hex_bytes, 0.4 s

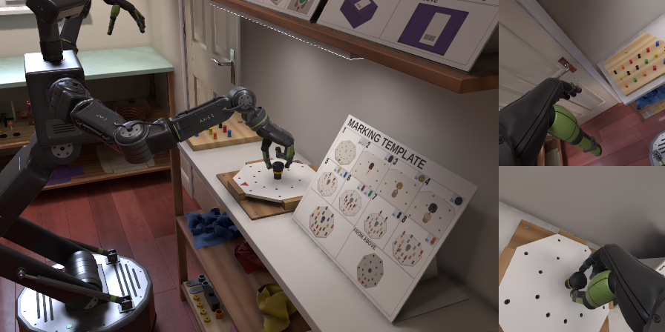R 81 609 1311, -1 100 -1, 100 1 7, 22, tips 14 22 125, 15 72 125, 6 45 70, -10 42 62, -22 41 56. L -446 342 1886, 0 100 0, -92 0 -38, 96, tips 15 12 123, 21 -106 124, 4 -106 125, -13 -107 122, -28 -104 102. Base. Camera 685, 0 42 91, 100 0 0

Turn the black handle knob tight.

7F9801808800800800EAD74C88A7FC8AE7787FC8008008008008008008008008008067FF7FF800800800000800800800800800800800800800800800800800800800800800800
